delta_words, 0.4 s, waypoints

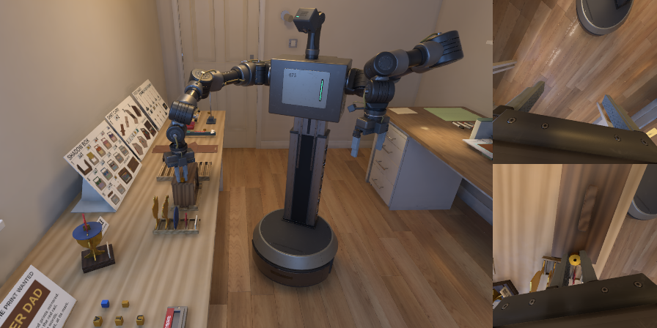R -262 642 1082, 0 100 0, 89 0 47, 20. L 430 454 970, 1 100 0, 89 0 46, 110. Base. Camera 793, 0 47 88, 100 -1 0

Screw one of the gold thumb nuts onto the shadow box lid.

R right 0 cw 51 close 5 L right 0 B500500500
